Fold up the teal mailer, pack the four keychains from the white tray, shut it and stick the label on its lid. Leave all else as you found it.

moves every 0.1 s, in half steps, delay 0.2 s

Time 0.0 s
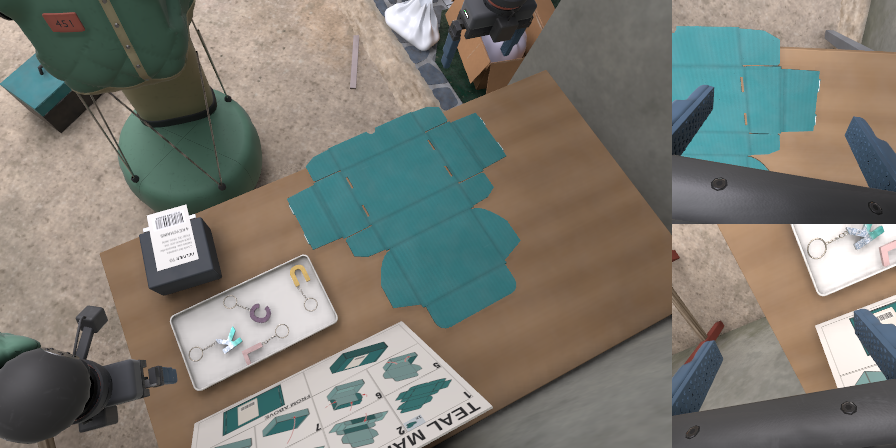C570 R429671248500600500597500526110e312634294 L570663394500600500597500526110e556663507

R498496502 L498496502
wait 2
L496498500
hold
L496498498
L497500496
L497502496
L497502496500502502500
L497500494e506502483
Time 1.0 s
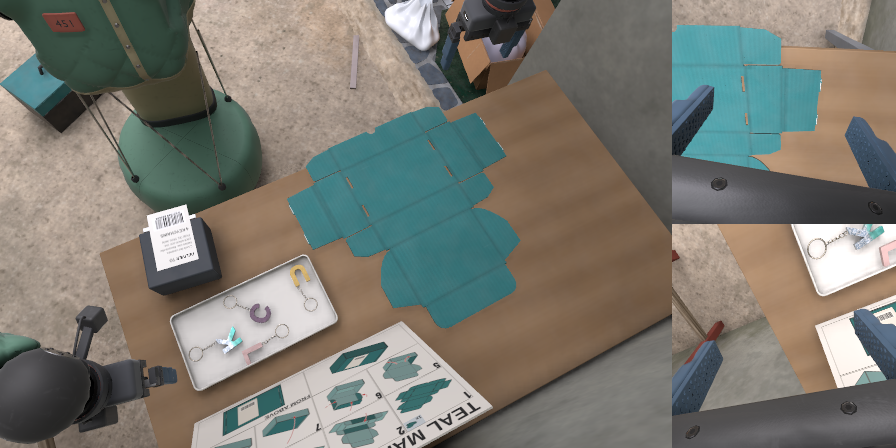C570 R429671248500600500597500526110e312634294 L569664393500600500597500526110e556663507

L497500492e506506481
R498498502 L495502491498500502500
L495502489
L495506491
L493504489500502500500e506500481
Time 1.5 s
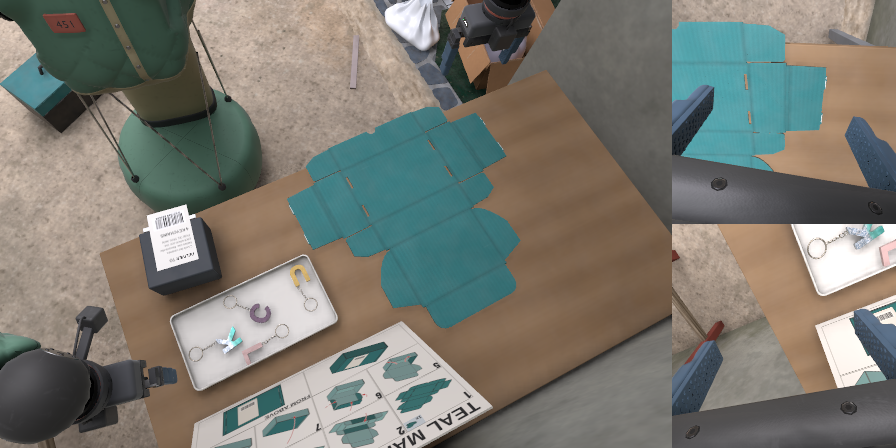C570 R429671248500600500597500526110e312634294 L569666391498600499597502525110e557664505

L494504487500502502500e507502479
L496504485e506502481
L496504487498502502500e504500484
L494506487e506498483
L494504485500502502500e506496481
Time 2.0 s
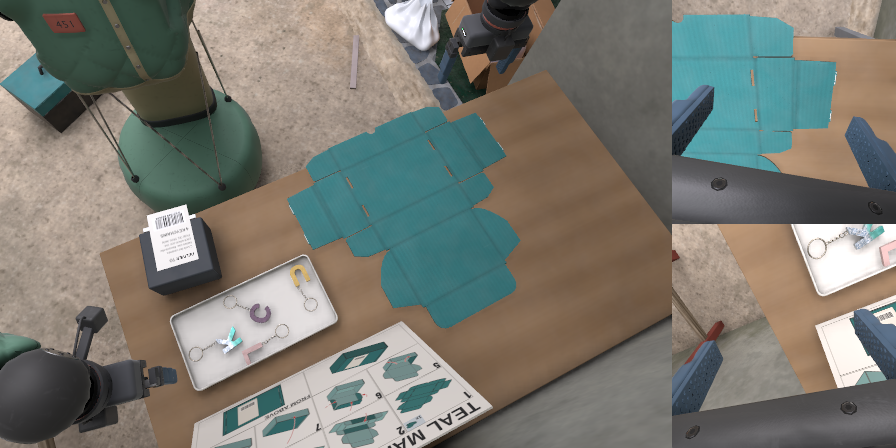C570 R429671248500600500597500526110e312634294 L568668387497600499597503524110e558665502

L494508483e507502479
L494502481e507498479
L492506483498502502500
L492506483
L492504483e507490479
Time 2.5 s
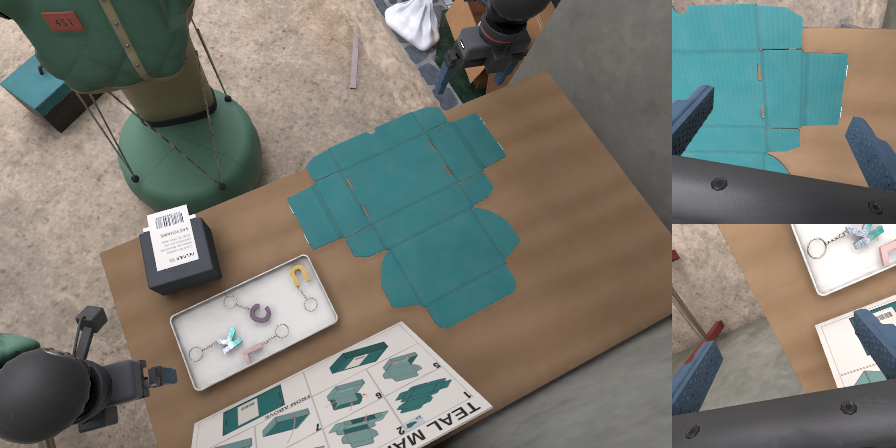C570 R429671248500600500597500526110e312634294 L567671382495600498597505522110e559666498

L492504483500500502500e507492479
L494502481500502502500e507492479
L494502481e507490479
L492504483e505494476
L492504483e506490481
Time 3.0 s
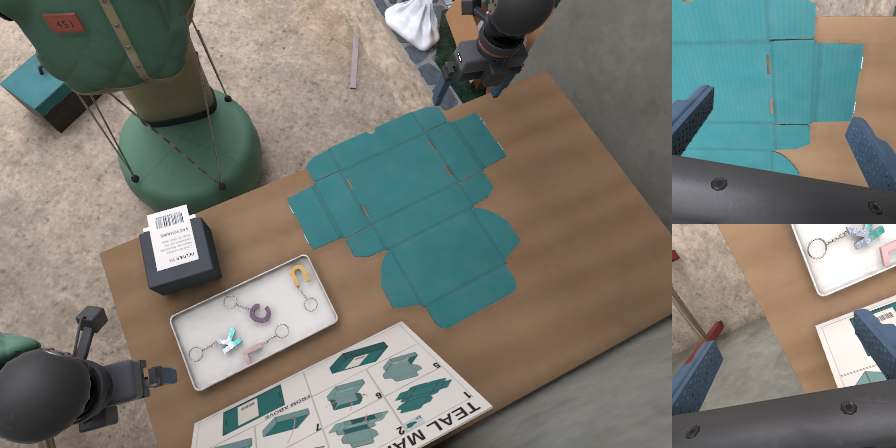C570 R429671248500600500597500526110e312634294 L566673377494600498598507521110e560665495

L494502481e504486480
L494506481500502502500e505490478
L496498483e505486478
L496502485e504484480
L496502485e506478485
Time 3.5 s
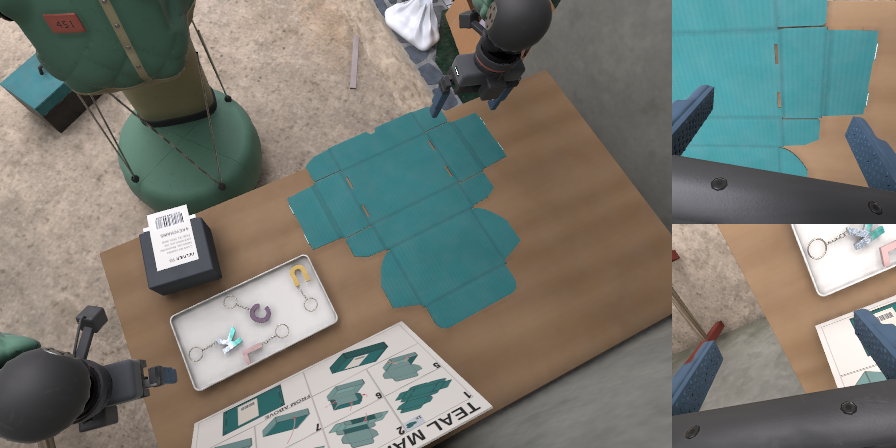C570 R429671248500600500597500526110e312634294 L565674371493600498598508520110e561664490

Re516508500 L496502485e504478484
L496500487e504478484
Re516504498 L498496488500500498500e504476484
L499502490e504476486
L501500490e502472486
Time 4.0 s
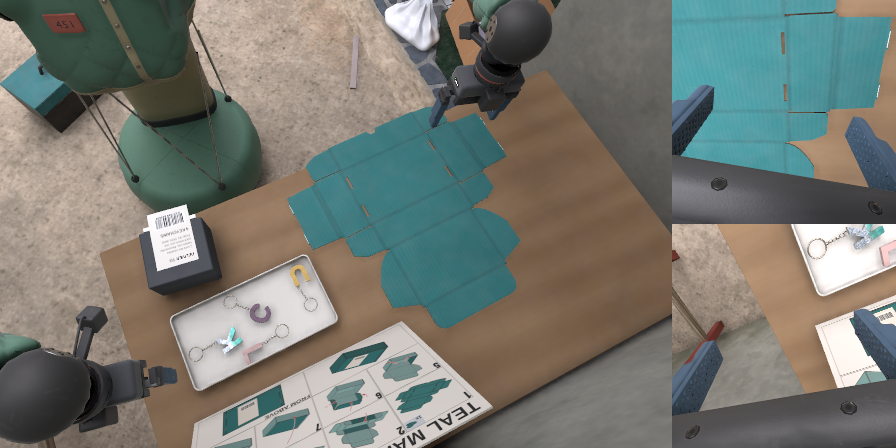C570 R429671248500600500597500526110e312634294 L565676368493600498598507520110e562662488

Re514508500 L501500490500498500500e503472488
L501498492500498498500e503470490
Re514506500 L503496494500498498500e501470492
L502500496
L504498499500498498500
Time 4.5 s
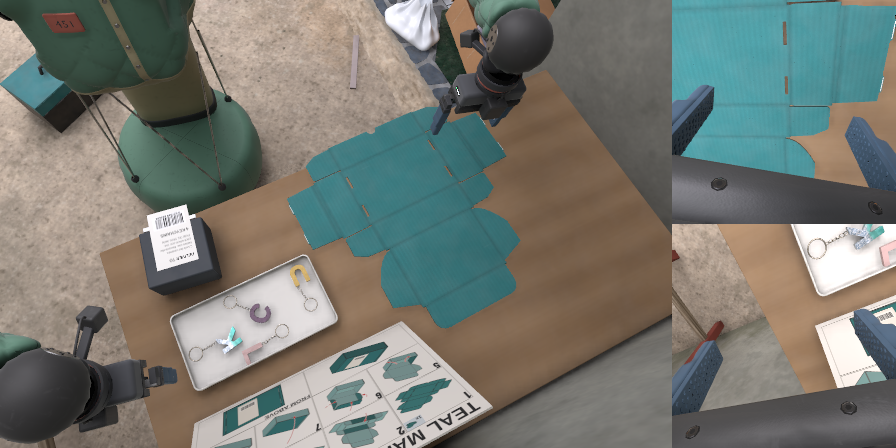C570 R429671248500600500597500526110e312634294 L566677365494600499598506521110e562659486

L504500500
L506498501500496500500
L507498505500496500500
L507500505500496498500
L507500505
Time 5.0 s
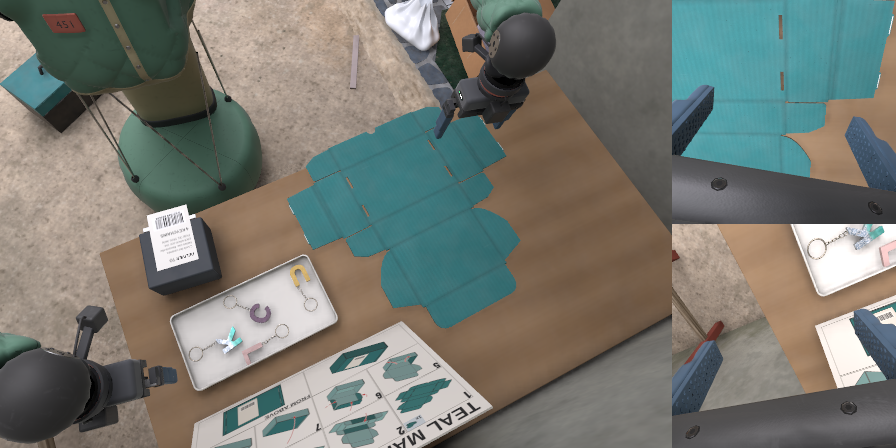C570 R429671248500600500597500526110e312634294 L568677364495600499597506524110e562658485

Re518506500 L510482503498496498500e494404515
L511498507500496498500e494412515
L516500514500494498500e494424519
L522506521500492498500e493440521
L525506525500490498500e493454521
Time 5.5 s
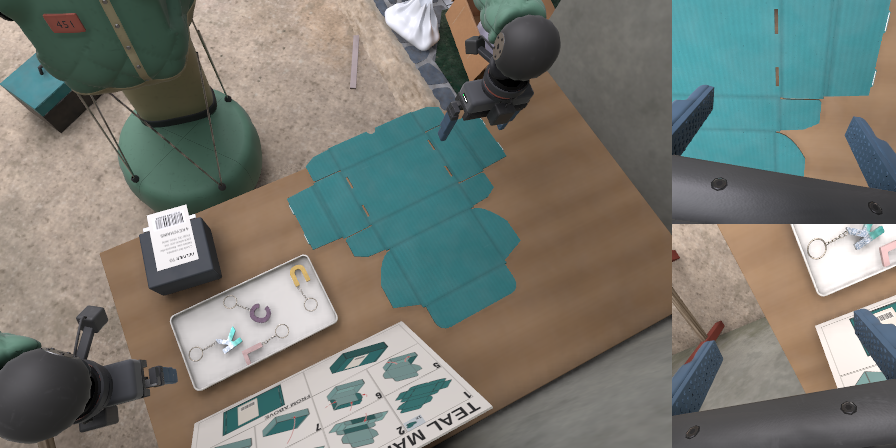C570 R428671248500600500597500526110e312634294 L569677363496600499597504525110e562654485

L523506527e496486514
L516508520500494500500e502526500
L513506512500494500500e505534493
L515504512e505530493
L512500514500496498500e505526493
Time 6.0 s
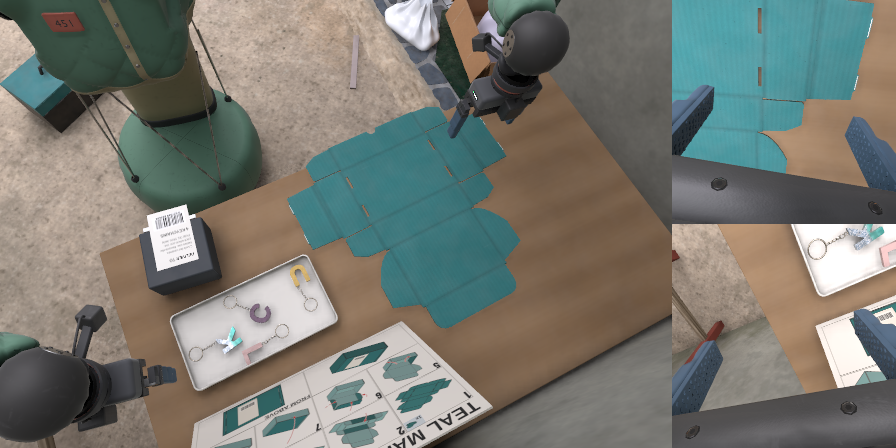C570 R428671248500600500597500526110e312634294 L575679367496600499595504531110e560643492

L512500516500494498500e505526493
L510502515e502520496
L512504516500496500500e502518496
L512502514500496500500e502518498
L510500513500496500500e505520493
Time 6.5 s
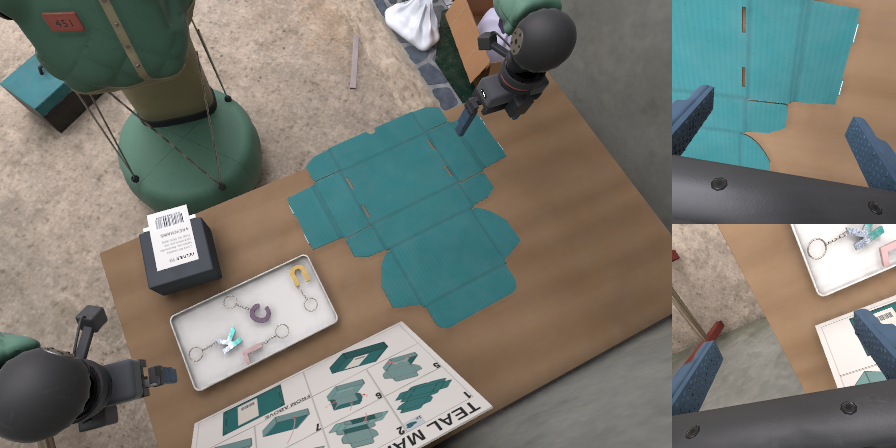C570 R428671248500600500597500526110e312634294 L579681370497600499593503536110e559643495

L510504515500494500500e502518498
L510502513e502516498
L510504513500496500500e502516496
L508502513500496500500e505518495
L508504513500496500500e502516498
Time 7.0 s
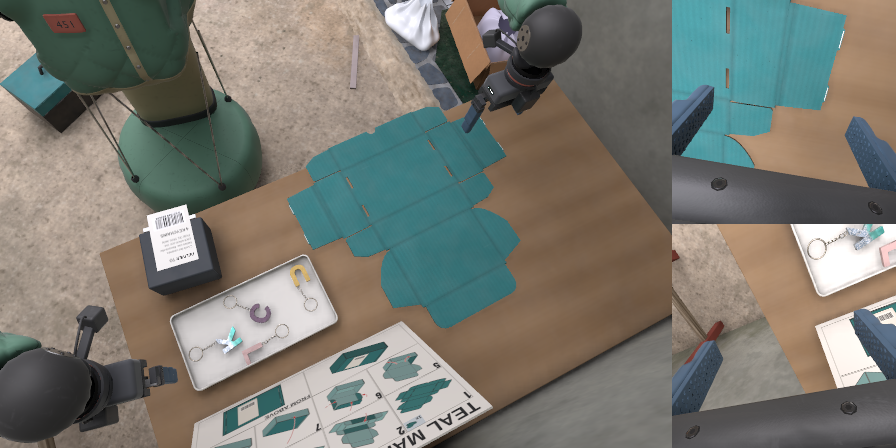C570 R429671248500600500597500526110e312634294 L583682373497600499592504539110e558643497

L509502511498496500500e502512496
L508506513500496502500e502514496
L508500513e502512496
L506502513500498500500e502512496
L505500509500496500500e505518491
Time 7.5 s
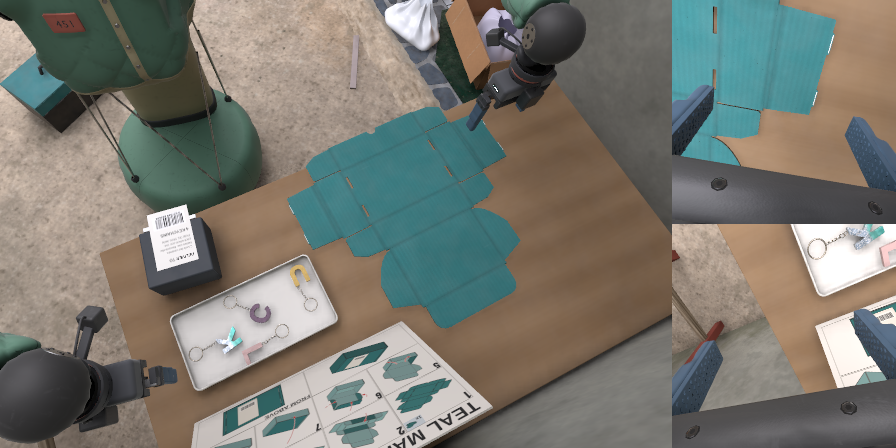C570 R429671248500600500597500526110e312634294 L586684376496600498590505542110e558643500

L503502508e505516491
L503502508500498500500e503510494
L503502508e503508494
L503500506500498500500e505516489
L501498506
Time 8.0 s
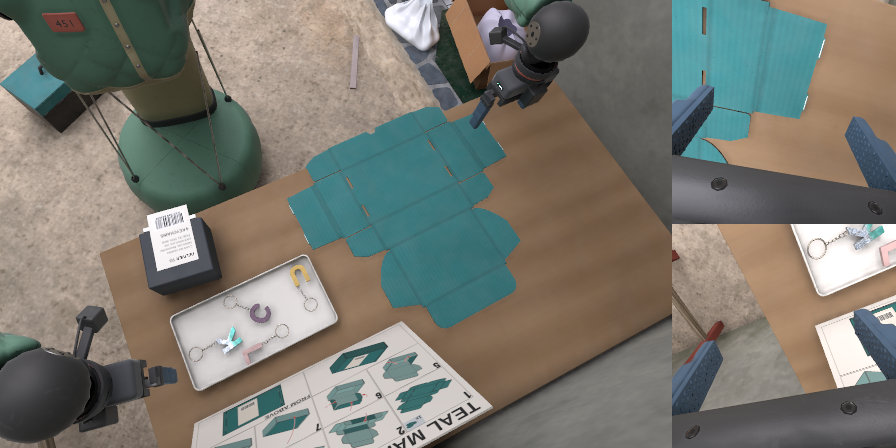C570 R429671248500600500597500526110e312634294 L587685378495600498589505545110e557644502

L501498506
L500498504
L498498502500498500500
L498498502
hold
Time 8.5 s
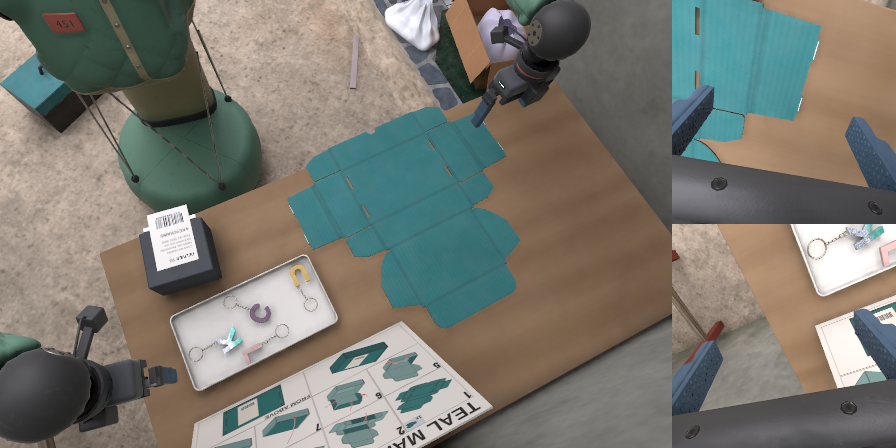C570 R429671248500600500597500526110e312634294 L588686379495600498589505545110e557644502

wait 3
L498494504
L496492503
hold
hold
R499498506500500500470 L498500502500500500470
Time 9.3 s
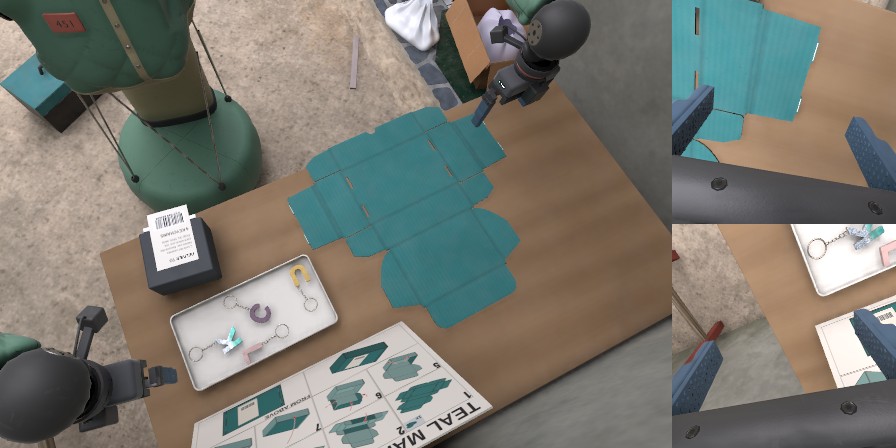C570 R429671248500600500597500526110e312634294 L588686380495600498589505546110e557644503

R515504524500498500500 L498526502
R534510549500496498500 L498548502498502500500
R553516573500494498500 L500536502
R564520588500494498500e548512500
R567522593500494498500e556510501
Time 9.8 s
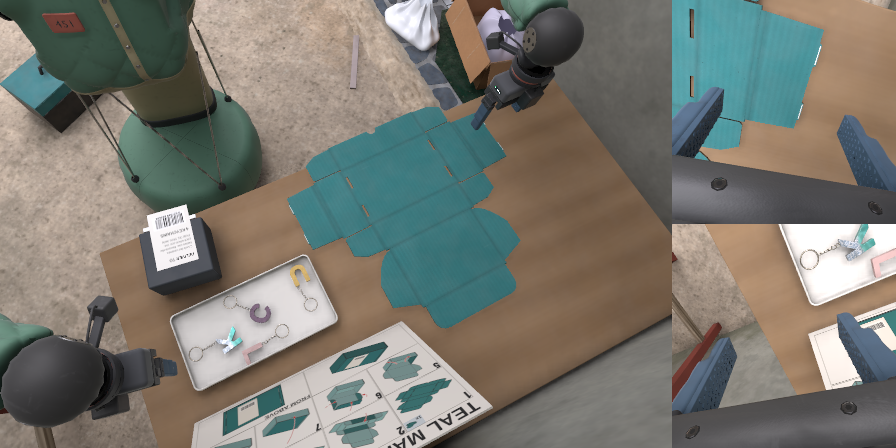C570 R434673255500600500596500528080e315636294 L588693380495600498589506545080e557643503

R567520593500494498500e562516502
R569522595502492498500e564516504
R569522595502492496500
R569522595500494498500 L498496502
R567522593500494498500
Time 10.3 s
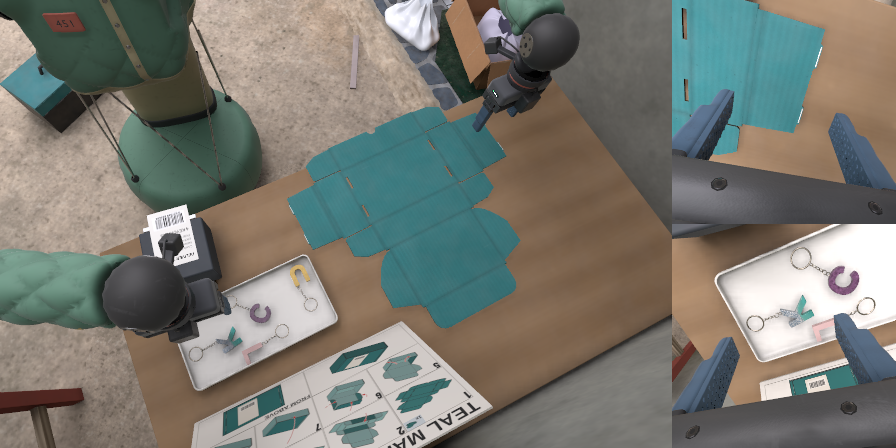C570 R455680282502600501594498534080e328638295 L588693379495600497589506545080e557643503

R569522595500492498500e577518512
R567522595502492498500e579514516 Le508514485
R567520593502494496500e580514518
R567522591500494496500
R567520593500492498500
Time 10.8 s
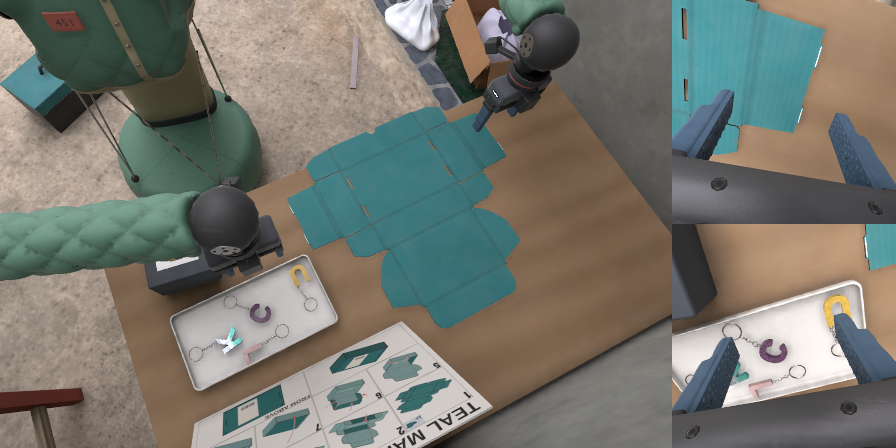C570 R472686305503600502592497540080e346641298 L588693380495600497589506545080e557644503

R565520593500492498500
R555518577500494498500
R543514562500496498500e564510524
R522506535
hold
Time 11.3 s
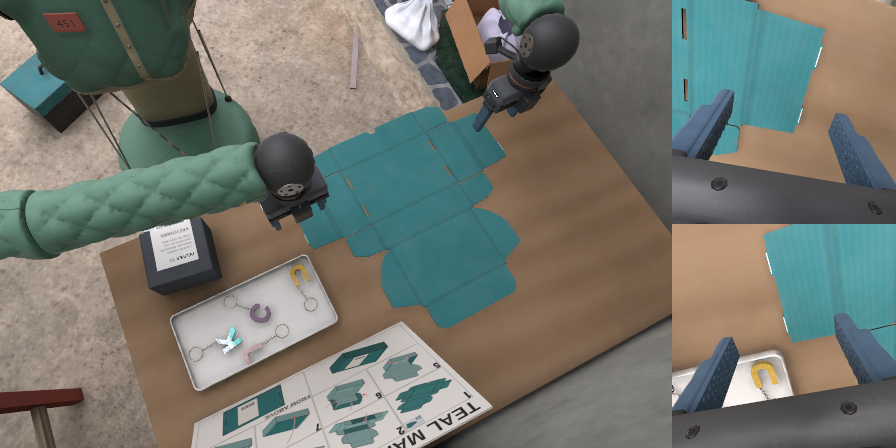C570 R490693327504600502589495545080e364643303 L588693380495600497589506545080e557644503

R498496502
R498496500
hold
hold
R496496501
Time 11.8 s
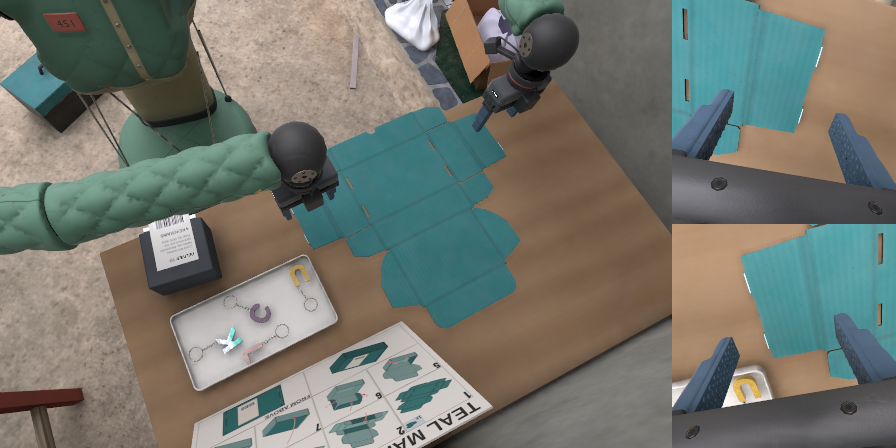C570 R492693330505600502589495545080e365643304 L588693380495600497589506545080e557644503

R496494501
R496494501
hold
hold
hold
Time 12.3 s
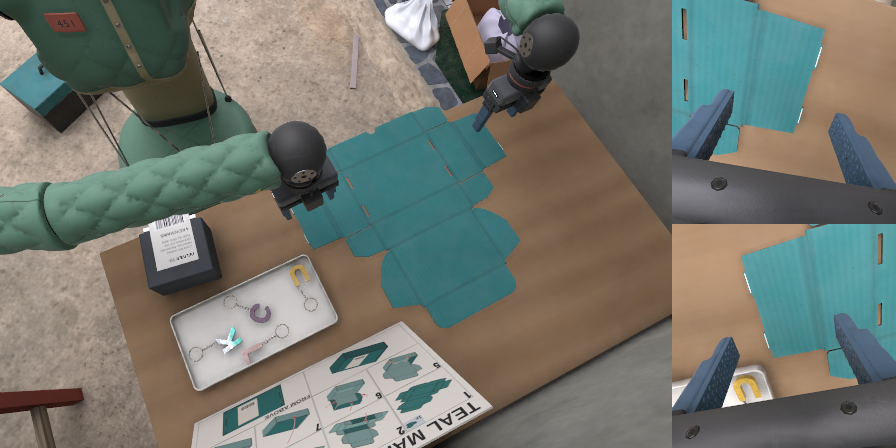C570 R491693330505600502589495545080e364643304 L588693380495600497589506545080e557644503

R496496500 L496496500
R494496497 L495496495 B499501501
R493498495 L493496493
R493498495 L493496493 B499502502
R489496493 L489496489 B498503502
R487496490500502500500 L490496487 B497504502
R485496488 L488496484500502500500 B497504503
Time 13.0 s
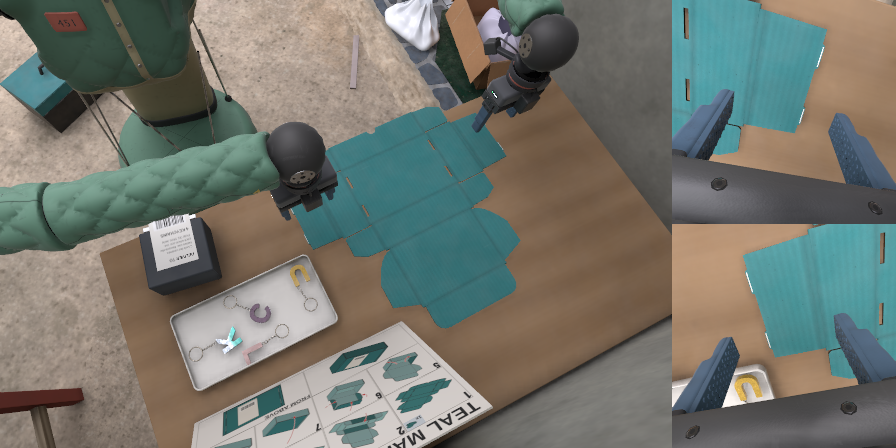C570 R491693330505600502589495546080e364643304 L588693379495600497589506546080e558645503

R484496486 L486494482 B497505504
R480498483500502500500 L485496478500502498500 B496506504
R478498483 L483496474 B496506505
R478496483500502500500 L481496473500502500500 B496506505
R476496479 L479496471 B495507505
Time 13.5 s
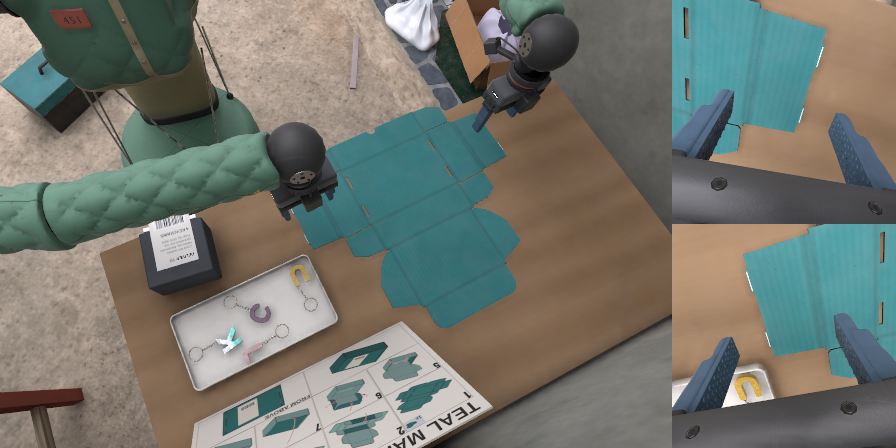C570 R491693330505600502589495545080e364644304 L588693379496600498589505545080e561648504

R475498477500502500500 L478496469500502500500 B495508506
R475498477500504500500 L478496467500504500500 B494508507
R471496472e483500494 L476496463 B494509507
R469496470500502500500 L474496463498504500500 B494509507
R467496470500504500500 L473496460 B493510507
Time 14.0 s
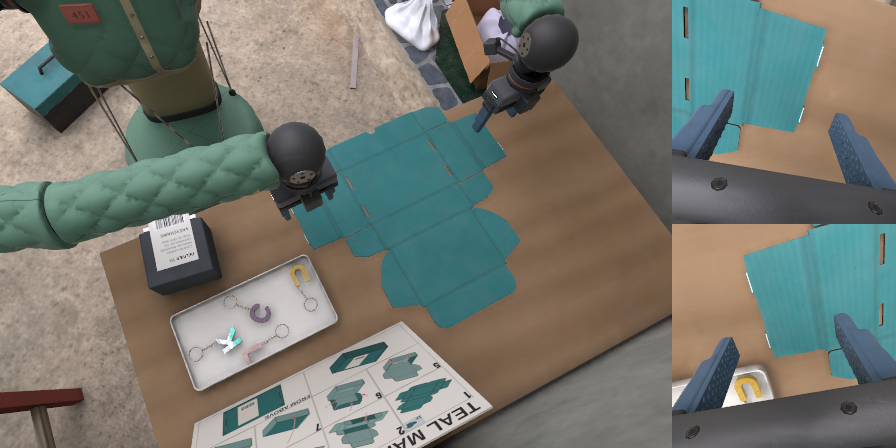C570 R491693330504600502589495545080e364644306 L588694379495600498589505545080e566654504

R465496470 L473496458500502500500 B493510508
R464496467500504498500 L469496454500504500500 B493511508
R466498466 L471496454500504500500 B492511509
R464498465500504500500 L469498454500504500500 B492512509
R460496465 L466496451500504500500 B492512509
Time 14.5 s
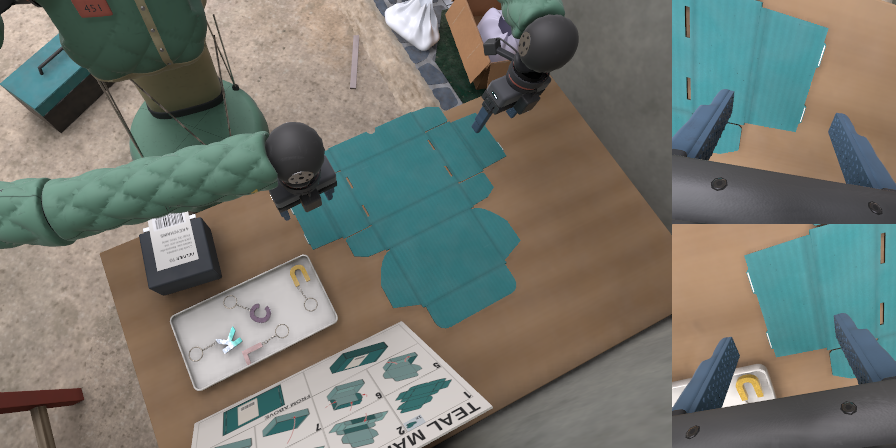C570 R491693329505600503589494545080e363645307 L588693379495600497589505545080e572661503

R462496465500504500500e475500493 L468496450500504500500 B492512509
R459498459500504500500 L466496447500504500500e508526434 B491513510
R459494461500504500500 L466496447500504500500e506526432 B491513510
R459494461500504500500 L464496447 B491513510
R457498458500504500500 L462498445500504500500 B490513510
